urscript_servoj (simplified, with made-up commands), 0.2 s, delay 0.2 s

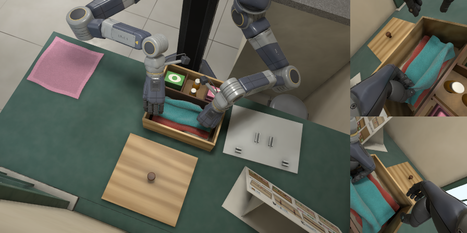R joints 22 89 -76 100 60 -84 57, 496 4 164, 0 0 -100, 94 33 0, 47, tips 15 16 124, 21 78 125, 4 78 125, -13 78 122, -28 80 109. L joints 53 66 -72 104 68 -93 24, 443 187 71, -36 1 -93, -87 35 33, 1, tips 16 -35 125, 22 -51 126, 3 -51 126, -12 -47 121, -27 -49 109. Torso joints 501. Base. Camera 896 139 1130, -36 -6 -93, -32 94 7
right: servoj([0.3758, 1.5543, -1.3308, 1.7460, 1.0442, -1.4589, 0.9942])
right: rq_move(129)
right: set_thumb([0.015, 0.016, 0.124])
right: set_index([0.021, 0.078, 0.125])
right: set_middle([0.004, 0.078, 0.125])
right: set_ring([-0.013, 0.078, 0.122])
right: set_little([-0.028, 0.080, 0.109])
left: servoj([0.9272, 1.1508, -1.2512, 1.8066, 1.1946, -1.6286, 0.4147])
left: rq_move(251)
left: set_thumb([0.016, -0.035, 0.125])
left: set_index([0.022, -0.051, 0.126])
left: set_middle([0.003, -0.051, 0.126])
left: set_ring([-0.012, -0.047, 0.121])
left: set_little([-0.027, -0.049, 0.109])
set_torso([0.501])
set_base([0.000, 0.000, 0.0000])

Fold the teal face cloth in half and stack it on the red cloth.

right: set_ring([-0.012, 0.079, 0.122])
right: set_little([-0.028, 0.081, 0.109])
left: servoj([0.9510, 1.1180, -1.2730, 1.8270, 1.1260, -1.5642, 0.3922])
left: rq_move(255)
left: set_thumb([0.017, -0.054, 0.118])
left: set_index([0.020, -0.040, 0.122])
left: set_middle([0.005, -0.045, 0.124])
set_base([0.000, 0.000, -0.0001])
